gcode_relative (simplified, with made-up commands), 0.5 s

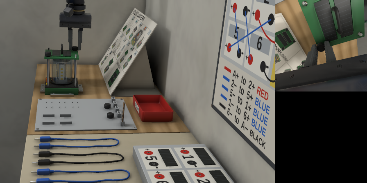R 488 70 952, 0 0 -100, -100 4 0, 20. Base. Camera 425 -1413 1283, 19 93 -31, 98 -18 7

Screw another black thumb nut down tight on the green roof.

G91 G1 X0.0 Y0.0 Z0.0 A0.0 B0.0 C-26.1 S0.0
